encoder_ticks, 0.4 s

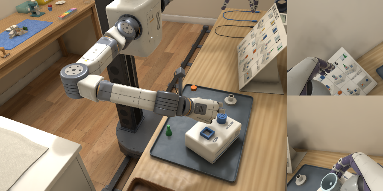R joints 49 92 -52 96 139 -48 -1, 503 -402 172, -2 73 -68, 100 3 0, 36, tips 15 19 124, 24 70 125, 7 70 125, -10 42 56, -22 42 51. L joints 121 19 -82 95 85 -97 76, 513 -3 371, 0 0 -100, -100 0 0, 96, tips 15 12 123, 21 -106 124, 4 -106 125, -13 -107 122, -28 -104 102. Torso joints 608. Camera 616 -1060 796, -38 66 -65, 90 41 -10
2604,3090,1451,3142,3625,1500,2038,36,15,19,124,24,70,125,7,70,125,-10,42,56,-22,42,51,3421,2261,1118,3130,3010,948,2909,96,15,12,123,21,-106,124,4,-106,125,-13,-107,122,-28,-104,102,608

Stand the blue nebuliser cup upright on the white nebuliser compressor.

2695,3206,1234,3229,3863,1799,2021,22,16,33,122,23,62,124,6,63,122,-11,42,56,-22,42,50,3422,2260,1118,3128,3011,947,2908,96,15,12,123,21,-106,124,4,-106,125,-13,-107,122,-28,-104,102,607
